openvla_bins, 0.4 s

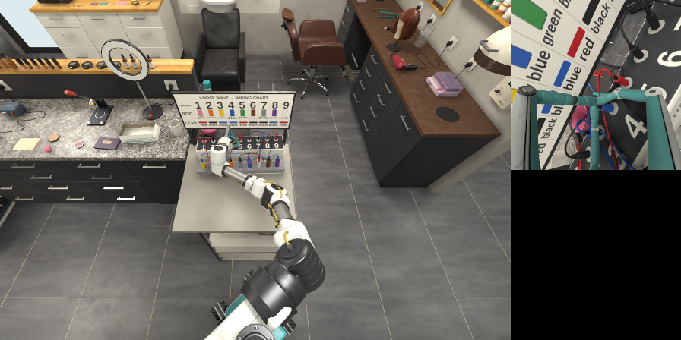R -142 -220 1340, 15 -50 86, -5 86 51, 0, tips 0 -4 166, 3 2 168, -8 2 165. Base. Head -42 57. Camera 2044, 0 -54 -84

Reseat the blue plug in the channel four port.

129 128 133 128 128 128 13 128 128 128 128 128 128 128 128 128 128 128 128 128 128
